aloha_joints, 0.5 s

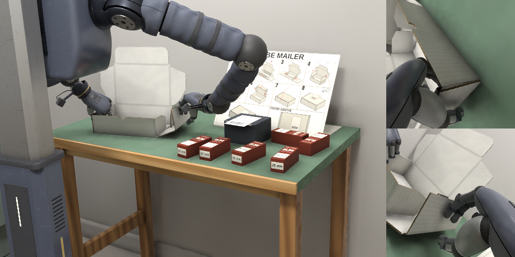R joints 50 54 -96 91 46 22 13, 510 -137 868, 36 51 -78, 46 63 62, 28, tips 15 25 124, 24 68 125, 7 68 125, -10 41 66, -21 39 60. L joints 13 45 -41 109 40 -49 -53, 467 196 824, 48 24 -84, -13 97 20, 29, tips 15 -24 124, 23 -67 124, 7 -69 125, -10 -40 65, -21 -39 60. Torso joints 781. Base. Camera -1080 -984 1355, 85 44 -28, 45 -89 -4
[0.218, 0.788, -0.723, 1.900, 0.702, -0.863, -0.925, 0.30, 0.015, -0.024, 0.124, 0.023, -0.067, 0.124, 0.007, -0.069, 0.125, -0.010, -0.040, 0.065, -0.021, -0.039, 0.060, 0.876, 0.942, -1.680, 1.595, 0.795, 0.388, 0.226, 0.29, 0.015, 0.025, 0.124, 0.024, 0.068, 0.125, 0.007, 0.068, 0.125, -0.010, 0.041, 0.066, -0.021, 0.039, 0.060, 0.781, 0.000, 0.000, 0.000]

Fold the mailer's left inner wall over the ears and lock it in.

[0.219, 0.776, -0.738, 1.859, 0.702, -0.859, -0.939, 0.46, 0.015, -0.024, 0.125, 0.031, -0.097, 0.125, 0.006, -0.069, 0.125, -0.011, -0.040, 0.067, -0.021, -0.039, 0.060, 1.122, 0.787, -1.937, 1.448, 0.527, 0.637, 0.558, 0.32, 0.015, 0.025, 0.124, 0.024, 0.074, 0.125, 0.007, 0.069, 0.125, -0.010, 0.041, 0.066, -0.021, 0.039, 0.059, 0.780, 0.000, 0.000, -0.001]
